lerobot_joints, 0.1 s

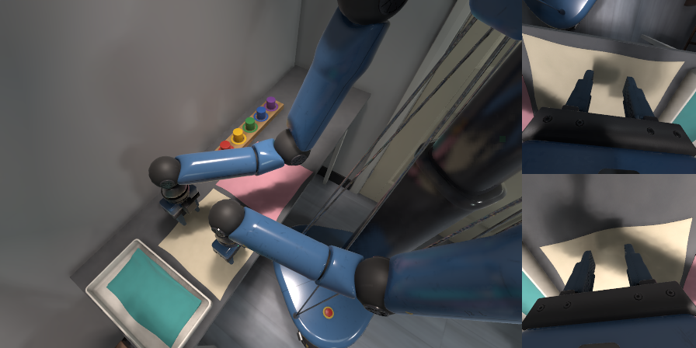R joints 2 10 91 1 -100 -126, 500 -230 44, 1 1 -100, -83 -56 -2, 47. L joints -43 11 89 -1 -100 -13, 395 -72 43, 1 1 -100, 83 56 1, 46. Torso joints 713. Base. Camera 392 158 748, -18 -53 -83, -94 33 -1
{"right_j1.pos": 2.2, "right_j2.pos": 9.8, "right_j3.pos": 90.6, "right_j4.pos": 0.5, "right_j5.pos": -99.7, "right_j6.pos": -126.0, "right_grip.pos": 50, "left_j1.pos": -42.8, "left_j2.pos": 11.0, "left_j3.pos": 89.0, "left_j4.pos": -0.8, "left_j5.pos": -99.7, "left_j6.pos": -13.5, "left_grip.pos": 49, "t1.pos": 713.1, "forward.pos": 0.0, "left.pos": 0.0, "turn_left.pos": 0.0}

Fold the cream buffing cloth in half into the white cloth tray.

{"right_j1.pos": 2.2, "right_j2.pos": 9.7, "right_j3.pos": 87.9, "right_j4.pos": 0.2, "right_j5.pos": -97.3, "right_j6.pos": -126.1, "right_grip.pos": 50, "left_j1.pos": -43.0, "left_j2.pos": 10.9, "left_j3.pos": 86.3, "left_j4.pos": -0.4, "left_j5.pos": -97.1, "left_j6.pos": -13.2, "left_grip.pos": 49, "t1.pos": 713.1, "forward.pos": -0.1, "left.pos": -0.1, "turn_left.pos": 0.0}
